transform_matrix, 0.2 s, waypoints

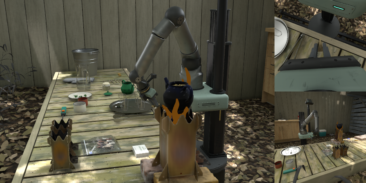R 291 111 144, -52 -29 -81, -47 88 -2, 17. Base. Camera 662 1678 679, -16 -95 -28, -98 18 -2
matrix: -0.718 -0.466 -0.517 0.291 -0.366 0.885 -0.289 0.111 0.592 -0.018 -0.806 0.144; gripper: 0.017
base: 0.000 0.000 0.000

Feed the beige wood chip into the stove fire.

matrix: -0.563 -0.705 -0.432 0.275 -0.540 0.709 -0.453 0.167 0.626 -0.022 -0.780 0.150; gripper: 0.014
